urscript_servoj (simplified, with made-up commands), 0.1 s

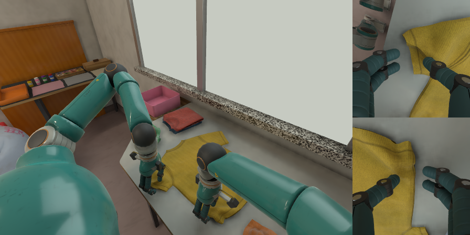R joints 141 75 -101 131 -78 73 72, 405 -156 37, 0 1 -100, -99 -15 0, 34, tips 0 -26 146, 12 25 147, -12 25 147. L joints 144 51 -95 134 -77 70 127, 332 39 35, 0 0 -100, 95 32 0, 34, tips 0 26 146, 12 -25 147, -12 -25 147. Torso joints 274. Base. Camera 166 -349 598, 50 66 -56, 77 -64 -8
right: servoj([2.4620, 1.3177, -1.7617, 2.2943, -1.3545, 1.2667, 1.2607])
right: rq_move(187)
right: set_thumb([0.000, -0.026, 0.146])
right: set_index([0.012, 0.025, 0.147])
right: set_middle([-0.012, 0.025, 0.147])
left: servoj([2.5113, 0.8984, -1.6550, 2.3383, -1.3490, 1.2147, 2.2220])
left: rq_move(186)
left: set_thumb([0.000, 0.026, 0.146])
left: set_index([0.012, -0.025, 0.147])
left: set_middle([-0.012, -0.025, 0.147])
set_torso([0.274])
set_base([0.000, 0.000, 0.0000])

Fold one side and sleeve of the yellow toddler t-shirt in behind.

right: servoj([2.4552, 1.3169, -1.7643, 2.2943, -1.3553, 1.2588, 1.3638])
left: servoj([2.5127, 0.8906, -1.6659, 2.3357, -1.3562, 1.2053, 2.3739])
left: set_thumb([0.000, 0.027, 0.146])
set_base([0.000, 0.000, 0.0001])
